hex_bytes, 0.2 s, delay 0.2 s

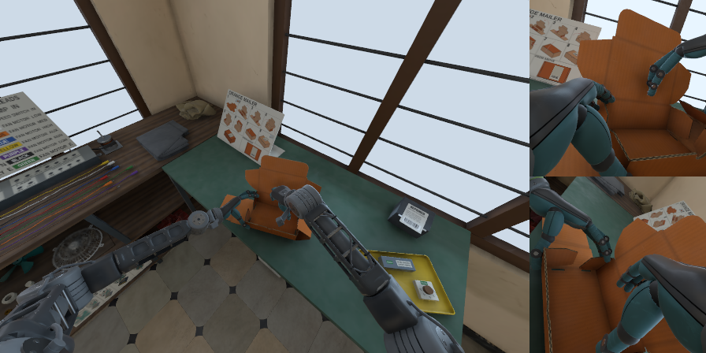R 63 606 356, 11 99 8, -51 -1 86, 86, tips 15 -4 124, 21 97 126, 4 97 125, -13 98 122. L -50 667 373, 83 55 -2, -23 31 -92, 96, tips 14 22 117, 21 -113 120, 10 -118 118, -13 -116 117. Base. Camera 725, 0 76 65, 100 0 0

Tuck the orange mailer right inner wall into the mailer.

77274E7E274471B67E0BC8017F17FF80080F801800800800800800800800800800800800800000800800800800800800800800800800800800800800800
